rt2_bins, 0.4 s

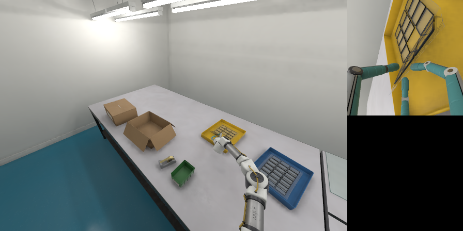R 565 -1016 62, 40 -82 -41, 10 49 -87, 26, tips 0 -20 199, 16 10 199, -17 10 199. Base. Head -45 35. Camera 267 -75 944, 58 -58 -57, -70 -71 0

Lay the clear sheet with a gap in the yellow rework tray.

0 130 137 134 128 128 128 216 128 128 128 128 128 128 128 128 128 128 128 128 128 128
